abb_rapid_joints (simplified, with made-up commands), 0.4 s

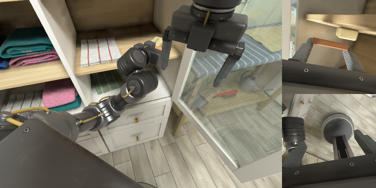R joints 154 -7 -116 98 -39 57 -152, 383 54 443, 0 0 -100, 0 -100 0, 110. L joints 38 12 -35 128 82 -80 129, 625 227 326, 97 -6 -25, 6 100 3, 69. Torso joints 633. Camera 119 36 643, 58 31 -76, 48 -88 0
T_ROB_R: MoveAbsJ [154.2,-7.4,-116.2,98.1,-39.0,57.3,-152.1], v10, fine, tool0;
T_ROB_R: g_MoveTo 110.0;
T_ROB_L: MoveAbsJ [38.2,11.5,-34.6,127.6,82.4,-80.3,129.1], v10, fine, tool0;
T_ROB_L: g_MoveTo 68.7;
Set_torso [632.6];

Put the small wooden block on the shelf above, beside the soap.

T_ROB_R: MoveAbsJ [154.1,-7.9,-116.2,97.7,-39.0,57.5,-152.1], v10, fine, tool0;
T_ROB_L: MoveAbsJ [38.9,14.5,-27.5,125.6,77.3,-91.6,130.9], v80, fine, tool0;
T_ROB_L: g_MoveTo 52.5;
